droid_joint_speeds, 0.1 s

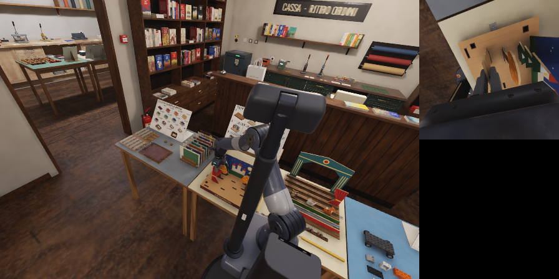R joints -58 50 75 0 55 -31, 339 439 125, 0 0 -100, 100 -4 0, 8. Torso joints 582. Base. Camera -453 137 972, 73 35 -58, 49 -87 9

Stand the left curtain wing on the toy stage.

[0.00, 0.00, 0.00, 0.00, 0.00, 0.00, 0.85, 0.000, 0.000, 0.000, 0.00]
